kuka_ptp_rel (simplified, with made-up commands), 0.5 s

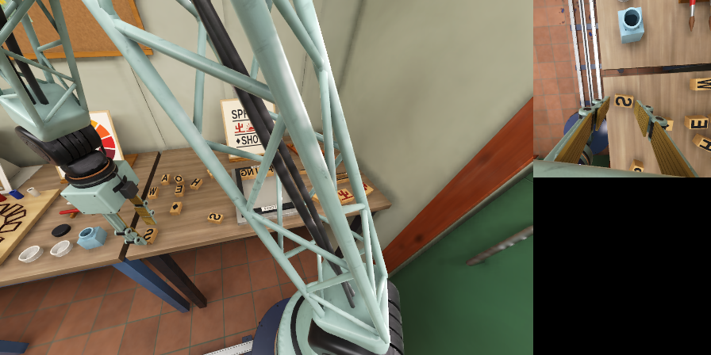R joints -37 24 121 0 36 155, 522 364 61, 0 0 -100, 88 -47 0, 62. Torso joints 9. Base. Head -29 43. Camera 52 169 584, 64 -36 -68, -49 -87 0

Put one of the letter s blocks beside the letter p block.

PTP_REL {A1 0.17, A2 0.62, A3 0.24, A4 0.02, A5 -0.86, A6 -0.19}
